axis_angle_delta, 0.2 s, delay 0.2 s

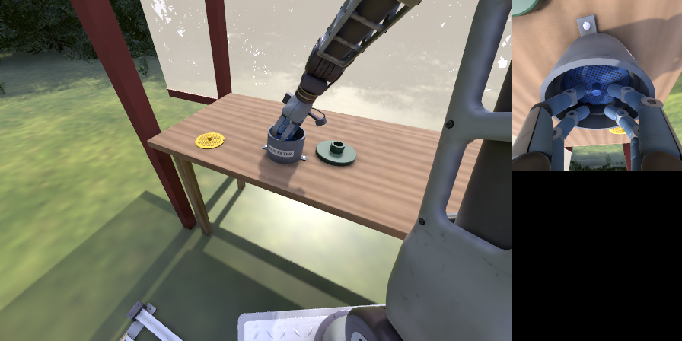R 870 65 69, 23 29 -93, -78 62 0, 31, tips 18 -23 147, 18 24 146, -18 19 146, -18 -20 147. Base. Head -3 42. Camera 333 186 394, 74 -4 -67, -5 -100 0

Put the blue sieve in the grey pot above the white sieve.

position: 0.0 0.0 2.3; rotation: 0.95 -0.26 0.16 0.1; gripper: 0.0; thumb: 0.0 1.5 -0.5; index: 0.0 -2.0 -0.6; middle: 0.0 -1.8 -0.7; ring: 0.0 1.9 -0.7
base: 0.0 0.0 0.0
